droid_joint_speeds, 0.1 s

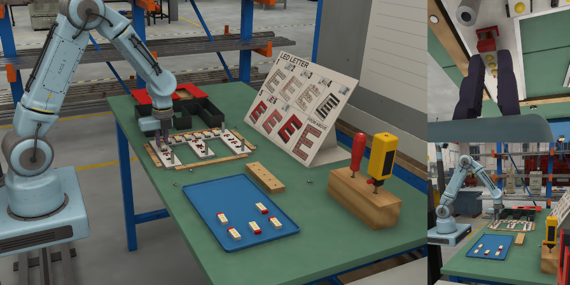R joints -11 23 1 122 -11 40 91, 466 80 36, 1 0 -100, 100 0 1, 14. Torso joints 441. Base. Camera 124 -1144 622, 35 83 -42, 92 -39 1

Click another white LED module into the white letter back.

[-0.02, 0.03, 0.00, 0.00, 0.01, -0.04, 0.03, 1.00, 0.000, 0.000, 0.000, 0.00]
